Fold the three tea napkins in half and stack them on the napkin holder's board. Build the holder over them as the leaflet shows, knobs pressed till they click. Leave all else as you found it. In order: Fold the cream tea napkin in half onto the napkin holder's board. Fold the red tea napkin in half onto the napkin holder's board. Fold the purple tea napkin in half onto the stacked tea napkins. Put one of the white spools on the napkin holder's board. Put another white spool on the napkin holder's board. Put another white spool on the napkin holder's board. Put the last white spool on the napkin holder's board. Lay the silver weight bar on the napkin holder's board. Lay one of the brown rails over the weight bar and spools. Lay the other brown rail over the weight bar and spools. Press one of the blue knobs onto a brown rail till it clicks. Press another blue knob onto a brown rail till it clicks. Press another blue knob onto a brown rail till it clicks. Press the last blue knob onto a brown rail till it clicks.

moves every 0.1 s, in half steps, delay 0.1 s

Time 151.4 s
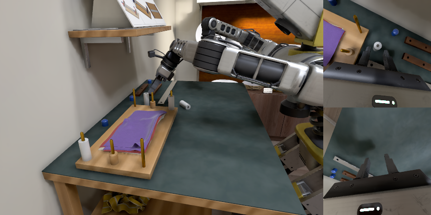C523 R554557512494600494566499425042e620524542 L484569461443582502503500600036e532522390

L484520500
L484520500
L484520500
L485522499
L486522501500500502500
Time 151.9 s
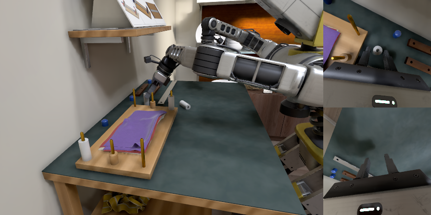C523 R554557511494600494566499425042e620524542 L479575461443582501503500600036e532525391

L486518501
L492512500
hold
hold
hold
L500498500500500500464
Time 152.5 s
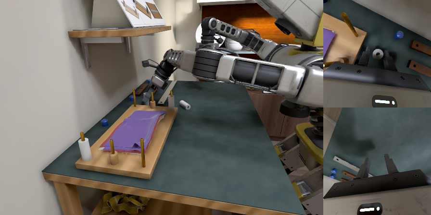C523 R554557511494600494566499425042e620524542 L478578461442582502503500600036e532527392

hold
hold
hold
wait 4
L505488503
L509476504
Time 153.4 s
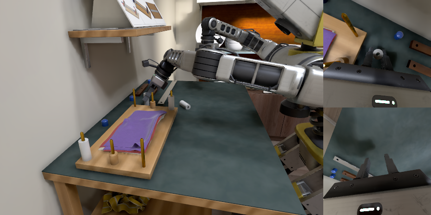C523 R554557511494600494566499425042e620524542 L478577461442582502503500600022e532527392

L514470505
L517472504
R500502500500506502500 L528472504500498500500
R500502498499512502500 L538474503
R501502498499516504500 L546476503
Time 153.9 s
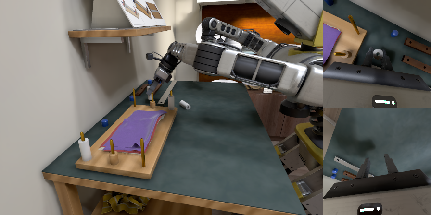C523 R554557511493600494563500422042e621524542 L484569463442582501502500600022e532522392

R501502496497520505500 L552478502
R501502496497520505500 L555478499
R501502496497520503500 L557480499
R501504496499520502500 L558480492
R501504496499522504500 L557480489500502498500
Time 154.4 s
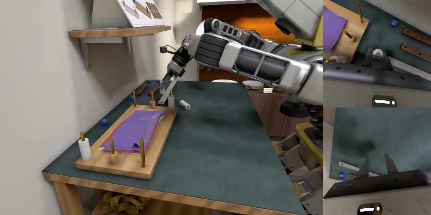C523 R554558510489599494548500412042e623526543 L499563462442582501502500600022e533516389

R501502494497524507500 L557480480500504498500
R498502492497526507500 L560482474500504500500
R498502490499528504500 L558482468500504500500e499474469
R499504488499528504500 L555482464500506500500e500472467
R499504488497528505500 L550484459500506498500
